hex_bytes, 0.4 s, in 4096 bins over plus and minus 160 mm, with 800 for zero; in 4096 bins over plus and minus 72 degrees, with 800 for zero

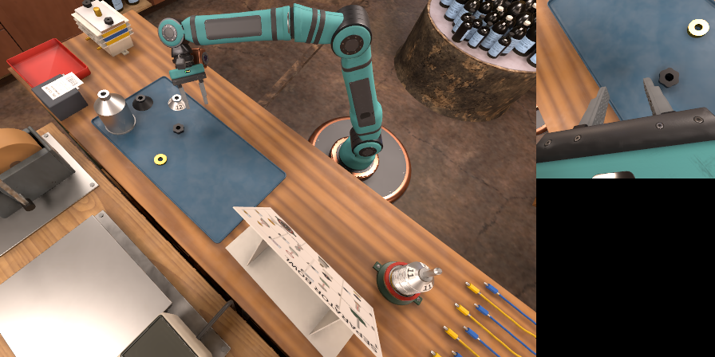R -188 781 697, 26 76 -59, -91 0 -40, 54. Base. Camera 874, 7 88 46, 100 -8 0

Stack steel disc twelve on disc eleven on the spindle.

4889E36167FB80280A814800800800
